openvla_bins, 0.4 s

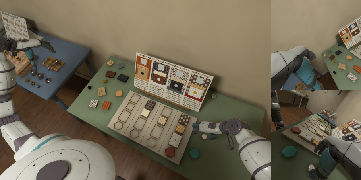R 419 274 1037, 12 52 84, -86 -37 35, 70, tips 22 13 153, 33 103 155, 9 103 155. L -533 -183 976, 12 52 84, -49 77 -41, 119, tips 21 14 152, 34 -129 154, 9 -130 154. Base. Camera 1143, -13 -52 -84

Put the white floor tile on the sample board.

201 116 126 127 128 130 151 128 128 128 128 128 128 128 128 128 128 128 128 128 128 128 255 128 128 128 128 128 128 128 128 128 128 128 128
